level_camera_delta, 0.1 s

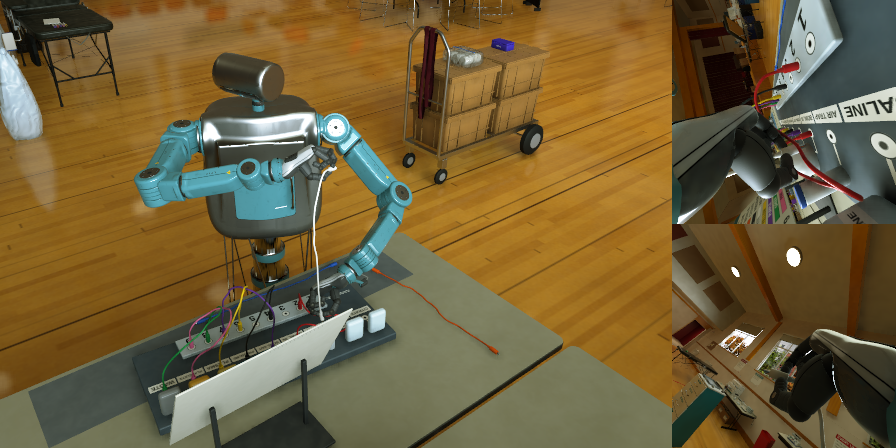R -1 707 1401, 90 44 -2, 44 -90 -1, 1, tips 18 34 107, 19 56 108, 7 45 63. L -44 1141 1308, -15 55 -82, 98 0 -18, 1, tips 17 -34 106, 19 -55 108, 7 -45 63. Base. Camera 1244, 0 53 85, 100 0 0

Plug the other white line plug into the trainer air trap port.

R500469500500500500499t502514493i503486490m500500500 L502469510500500500499t502485492i503514491m500500500
